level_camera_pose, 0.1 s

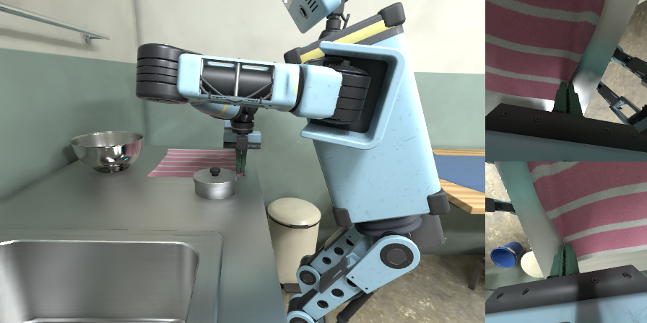R -11 282 989, -1 100 0, -100 -1 -4, 2. L 1 282 766, -2 100 0, 100 2 5, 2. Base. Camera 1205, 1 32 95, 100 -3 0
R497570497499600500400499496002 L500570441498600500600502505002 B500500500

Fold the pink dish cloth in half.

R500569498500600500400500496000 L502570441499600499600501505000
